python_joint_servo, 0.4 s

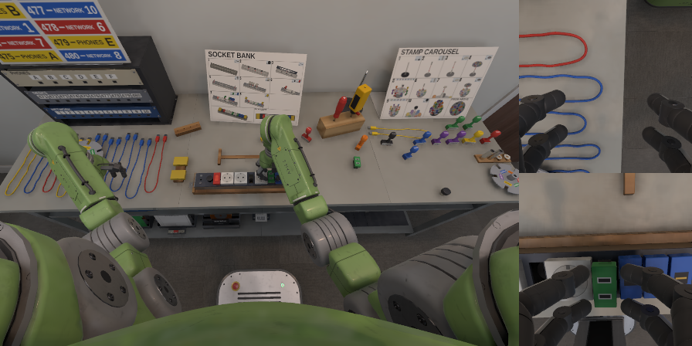R joints -19 -7 56 53 135 127 -116, 497 -53 82, 0 1 -100, -1 -100 -1, 27, tips 18 -22 146, 18 22 146, -18 22 146, -18 -22 146. L joints 40 -2 60 48 50 -134 8, 435 493 125, 0 0 -100, -100 3 0, 74, tips 18 45 146, 18 -45 147, -18 -45 147, -18 45 147. Torso joints 748. Base. Camera 99 1 797, 49 -1 -87, -2 -100 0
right.servo_j([-0.330, -0.119, 0.981, 0.922, 2.357, 2.221, -2.018])
right.gripper.move(0.027)
right.move_thumb(0.018, -0.022, 0.146)
right.move_index(0.018, 0.022, 0.146)
right.move_middle(-0.018, 0.022, 0.146)
right.move_ring(-0.018, -0.022, 0.146)
left.servo_j([0.694, -0.035, 1.049, 0.838, 0.869, -2.346, 0.144])
left.gripper.move(0.074)
left.move_thumb(0.018, 0.045, 0.146)
left.move_index(0.018, -0.045, 0.147)
left.move_middle(-0.018, -0.045, 0.147)
left.move_ring(-0.018, 0.045, 0.147)
torso.move(0.748)
base.move(0.000, 0.000, 0.000)

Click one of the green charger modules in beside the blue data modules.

right.servo_j([-0.330, -0.122, 0.998, 0.918, 2.344, 2.242, -2.031])
right.gripper.move(0.032)
right.move_thumb(0.018, -0.024, 0.147)
right.move_index(0.018, 0.024, 0.147)
right.move_middle(-0.018, 0.023, 0.146)
right.move_ring(-0.018, -0.024, 0.146)
left.move_index(0.018, -0.044, 0.146)
